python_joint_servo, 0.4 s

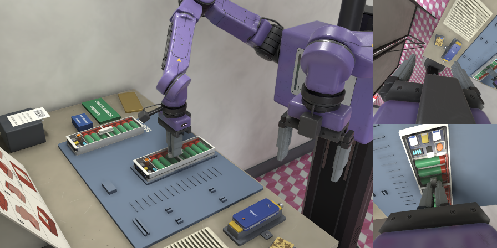R joints 130 31 39 100 103 72 28, 512 -185 852, 0 0 -100, -4 -100 0, 11. L joints 145 38 47 85 -14 -112 83, 522 256 1067, 0 0 -100, 27 -96 0, 94. Torso joints 648. Base. Camera 1071 599 1505, -52 -68 -51, -79 61 0
right.servo_j([2.263, 0.541, 0.674, 1.751, 1.790, 1.253, 0.481])
right.gripper.move(0.011)
left.servo_j([2.526, 0.671, 0.818, 1.488, -0.237, -1.953, 1.457])
left.gripper.move(0.094)
torso.move(0.648)
base.move(0.000, 0.000, 0.000)

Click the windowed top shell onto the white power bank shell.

right.servo_j([2.203, 0.529, 0.670, 1.729, 1.778, 1.207, 0.502])
right.gripper.move(0.000)
left.servo_j([2.513, 0.660, 0.819, 1.469, -0.235, -1.955, 1.451])
